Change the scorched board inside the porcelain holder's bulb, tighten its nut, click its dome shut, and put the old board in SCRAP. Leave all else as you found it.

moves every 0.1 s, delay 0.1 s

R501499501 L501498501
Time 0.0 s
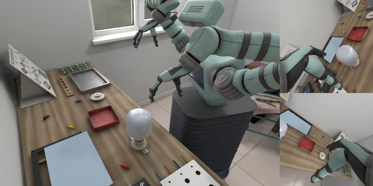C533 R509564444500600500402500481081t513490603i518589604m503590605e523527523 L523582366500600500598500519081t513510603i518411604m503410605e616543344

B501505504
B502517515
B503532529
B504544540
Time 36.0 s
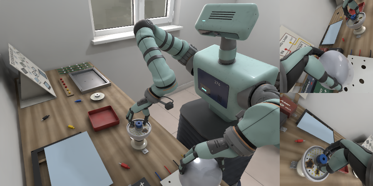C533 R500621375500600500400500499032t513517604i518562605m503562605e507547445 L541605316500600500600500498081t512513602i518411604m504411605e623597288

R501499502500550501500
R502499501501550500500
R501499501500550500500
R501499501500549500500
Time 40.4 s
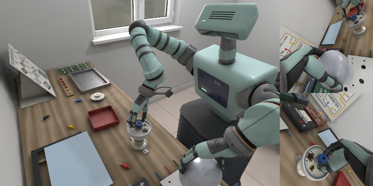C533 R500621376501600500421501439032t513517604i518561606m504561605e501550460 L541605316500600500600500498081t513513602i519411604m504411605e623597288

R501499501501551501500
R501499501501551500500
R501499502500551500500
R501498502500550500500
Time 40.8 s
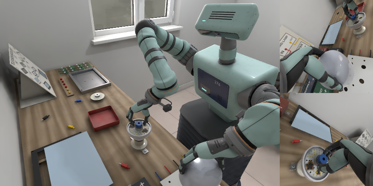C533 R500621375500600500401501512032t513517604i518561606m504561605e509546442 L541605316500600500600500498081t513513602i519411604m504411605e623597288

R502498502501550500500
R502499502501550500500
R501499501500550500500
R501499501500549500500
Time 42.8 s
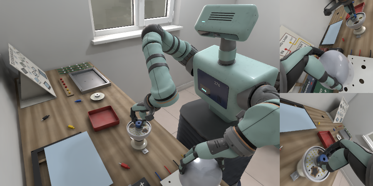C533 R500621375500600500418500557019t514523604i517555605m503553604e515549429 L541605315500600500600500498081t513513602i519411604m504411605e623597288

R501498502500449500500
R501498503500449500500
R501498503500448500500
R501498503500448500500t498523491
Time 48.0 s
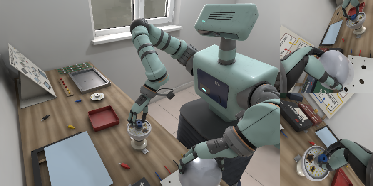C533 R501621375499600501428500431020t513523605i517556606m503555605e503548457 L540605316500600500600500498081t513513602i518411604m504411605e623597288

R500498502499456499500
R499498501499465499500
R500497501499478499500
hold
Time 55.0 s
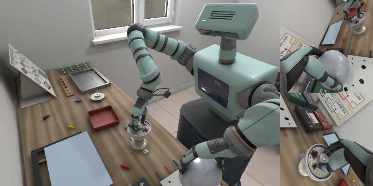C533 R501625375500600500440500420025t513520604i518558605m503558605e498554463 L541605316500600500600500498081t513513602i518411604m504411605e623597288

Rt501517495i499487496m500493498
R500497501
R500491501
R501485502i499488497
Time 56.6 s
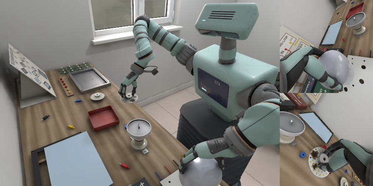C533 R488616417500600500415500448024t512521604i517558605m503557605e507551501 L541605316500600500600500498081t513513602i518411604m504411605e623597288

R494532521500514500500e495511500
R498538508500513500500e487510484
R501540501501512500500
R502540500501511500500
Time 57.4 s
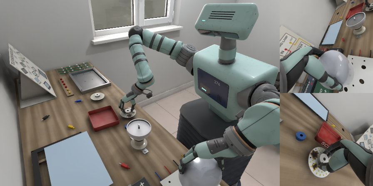C533 R486647425500600500402500480024t512521604i517558605m503557605e498563494 L541605316500600500600500498081t513513602i518411604m504411605e623597288

R501505501t500504499i500497499m500499499
Rt500499500i500501500m500501500
Rt500499500m500501500
Rt500499500i500502500m500502500
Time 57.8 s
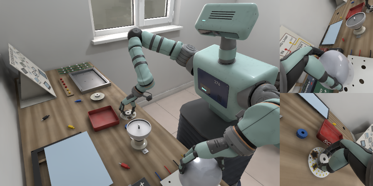C533 R486649425500600500402500481027t512519604i518559605m503559605e497565492 L541605316500600500600500498081t513513602i518411604m504411605e623597288

Rt500498500i500502500m500503500 Lt497480503i499528503
Rt500495500i500506500m500506500
Rt501491500i500508500m500508500
Rt501493500
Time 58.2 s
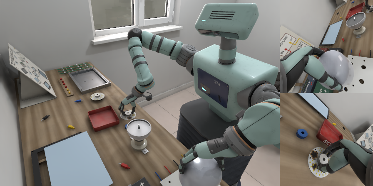C533 R486649425500600500402500481035t512516604i518563605m503563605e497565492 L541605316500600500600500498081t512513602i519411604m504411605e623597288

Rm501504500
hold
R501492501500501500500
R501483501500502500500
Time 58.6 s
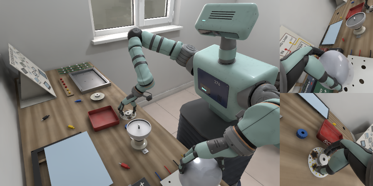C533 R486649425500600500402500481045t513510604i518568605m503568605e497565492 L541605316500600500600500498081t512513602i519411604m504411605e623597288

R501471501500503500500
R500460501500503500500 Lt500481503i497528503
R496455504500504500500
R490456510500505500500
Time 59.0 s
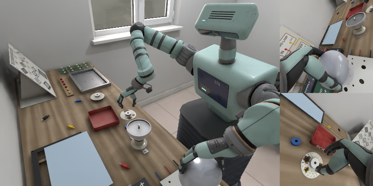C533 R486635425500600500401500485046t513510604i518568605m504568605e500559495 L541605316500600500600500498081t512513602i519411604m504411605e623597288

R478467519500505500500
R465482529500505500500
R459493535500505500500
R458498536500505500500
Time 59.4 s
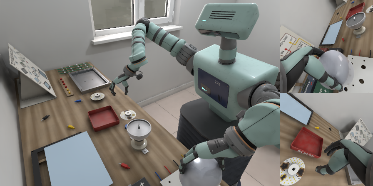C533 R474623435500600500400500493046t513510604i518568605m504568605e507555506 L541605316500600500600500498081t513513602i519411604m504411606e623597288

R458499535501504501500e508506516
R458498535501504501500e506504511
R458498535500504501500
R458500535500505501500
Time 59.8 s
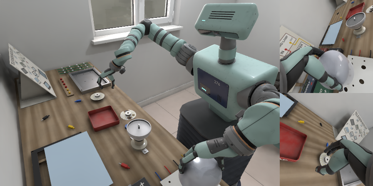C533 R455623450501600500400501500046t513510604i518568605m504568605e511558515 L541605316500600500600500498081t513513602i519411604m504411606e623597288

R463507531500505501500
R469516526500505501500
R480526517501505501500
R491534508501505501500
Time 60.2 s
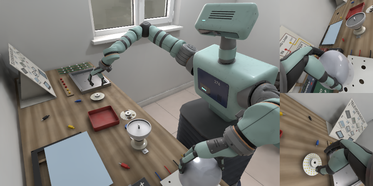C533 R439628463501600500400501507046t513510604i518568605m504568605e511562516 L541605316500600500600500498081t513513602i519411604m504411606e623597288

R498531503500504501500
R500522500
R501512500500501500500
R502503500500501500500
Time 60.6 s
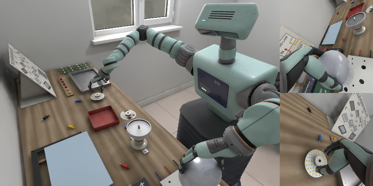C533 R437641464500600500401500512046t513510604i518568605m504568605e507566513 L541605316500600500600500498081t513513602i519411604m504411606e623597288

hold
R501498500
Rt500503500i500498500m500499500 Lt500480503m501514501
R500502501i500499500
R500507502t500508500i500496500m500498500
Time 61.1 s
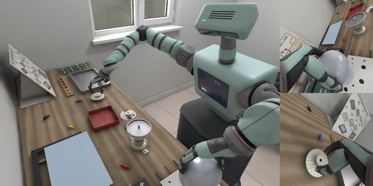C533 R438641464500600500401500513045t513511604i518568605m504568605e507566513 L541605316500600500600500498081t513513602i519411604m504411606e623597288

R500509502t500504500m500497500
R500508501t500508500i500491500m500491500
R501505501t500510500i500488500m500488500
R501501501i500489500m500488500
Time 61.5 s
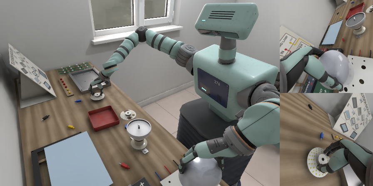C533 R437645465500600500401500512035t513517604i518563605m504564605e506568512 L541605316500600500600500498081t514513602i518411604m504411606e623597288

Rt500503499i500498499m500501500
Rt501511497i500495498m500501499
Rt501514496i500494497m500500498
Rt501511497i499494498
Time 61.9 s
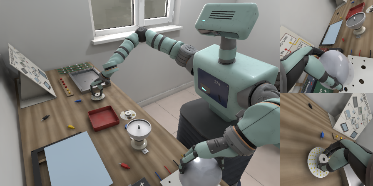C533 R437646465500600500401500513027t513520604i518559605m503560605e506568512 L541605316500600500600500498081t514513602i518411604m504411606e623597288

Rt501512497i499490498m500495499
R501491500500498500500
R501483501500495500500t501512497e505492503
R501472501500493500500e507490505
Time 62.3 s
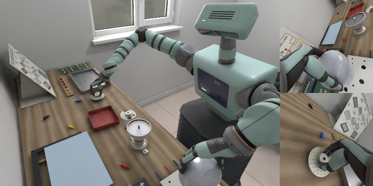C533 R437645465500600500401500511025t513521604i518559605m503559605e506568513 L540605316500600500600500498081t514513602i518411604m504411606e623597288

R501461499500491500500t501513497e510489508
R506456494500489500500e511486507
R513456485500488500500e509487504
R520466473500488500500
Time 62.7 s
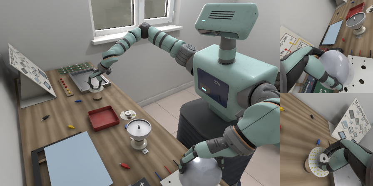C533 R438630464500600500400500497025t513521604i518559605m503559605e511562516 L541605316500600500600500498081t514513602i518411604m504411606e623597288

R527480463500487500500t502516496i500488497m501495498
R531490458500487500500t502517495m501494498
R532494457500489500500
R532495457500489499500 Lt498480503
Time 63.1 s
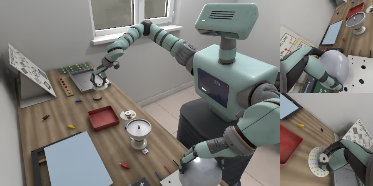C533 R449620449499600500402500478025t513521604i518558605m504559605e512559515 L541605316500600500600500498081t514513602i518411604m504411606e623597288

R532495457499489499500
R532495457499489500500
R531495458500489500500e489491474
R531495458500489499500e489491471
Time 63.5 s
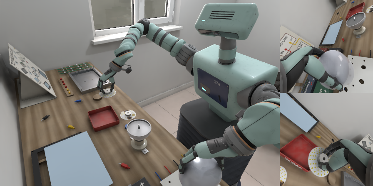C533 R463618429499600500408500462025t513521604i519558605m504559605e507556507 L541605316500600500600500498081t514513602i518411604m504411606e623597288

R532495457499489499500e490491470
R532495458499489500500
R532495458499488500500
R532496458499489500500
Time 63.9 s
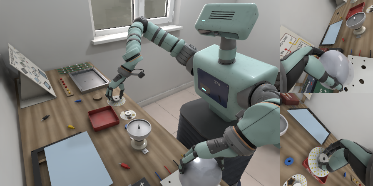C533 R476616410500600500415500447025t513521604i519558605m504559605e503552494 L541605316500600500600500498081t514513602i518411604m504411606e623597288

R531495458500489500500
R531495458500489500500
R531495459499489499500
R529497463499489499500
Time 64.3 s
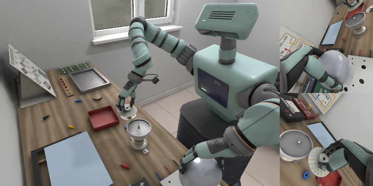C533 R490615390500600501426500433025t513521604i519558605m504559605e501549477 L541605316500600500600500498081t514513602i518411604m504411606e623597288

R524501469499489500500
R515506480499490500500
R507509492499492500500
R502506499t503515496i498489497m500495499
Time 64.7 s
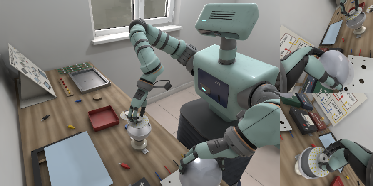C533 R500616376500600501438501422025t513521604i519558605m504559605e500550465 L541605315500600500600500498081t514513602i518411604m504411606e623597288

Rt503511497i498491498m500496499
Lt497480503m502514501
Rt501512497
hold
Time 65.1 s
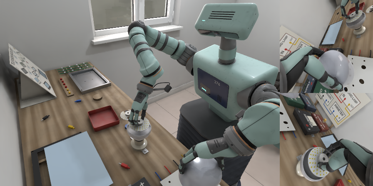C533 R501618375500600500440500420025t515521604i517559605m504559605e499552464 L541605316500600500600500498081t514513602i518411604m504411606e623597288

R500500502500499500500
R500501502t500513497
R501502501
R501503501t500514497i500490498
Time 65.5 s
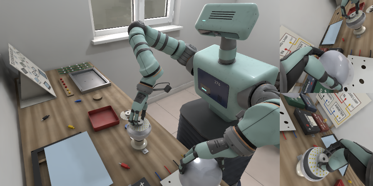C533 R501619375500600500441500419025t514521604i517559605m504559605e499552464 L541605316500600500600500498081t513513602i518411604m504411606e623597288

R501504501t500514496i500490497
R501504502i500489497
R501504502t500515496
R501504501
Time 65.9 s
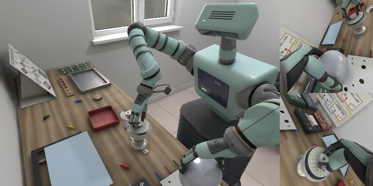C533 R501621375500600500441500419025t513521604i518558605m504559605e499553464 L541605316500600500600500498081t513513602i518411604m504411606e623597288

R501504501t501516496m500495498
R500504501
R500504501
R501503502
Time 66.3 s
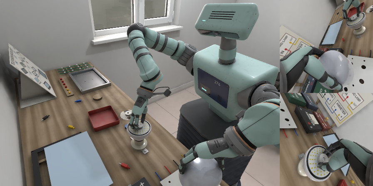C533 R501623375500600500441500419025t513521604i518558605m503559605e498554463 L541605316500600500600500498081t513513602i518411604m504411606e623597288

R501501502
hold
hold
Rt501512497i499492498m500497499
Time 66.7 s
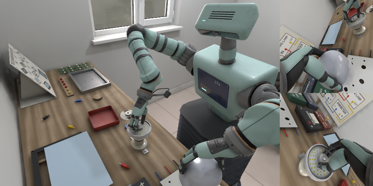C533 R501625375500600500441500419025t513521604i518558605m503559605e498555463 L541605316500600500600500498081t513513602i518411604m504411606e623597288

Rt500504499i500497499m500499499
R500498501t500499500i500501500m500501500
Rt500499500i500501500m500501500
Rt500498500i500502500m500502500
R501497501t500498500i500502500m500503500 Lt499480503m501514501
